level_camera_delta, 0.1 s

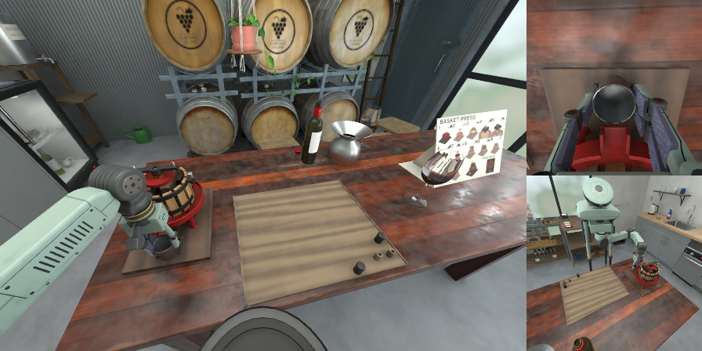R -292 486 265, 1 100 0, -98 1 -18, 51. Base. Head 0 40. Camera 554, 0 64 77, 100 0 0

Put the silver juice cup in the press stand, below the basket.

R498502510500500500490 B500500500
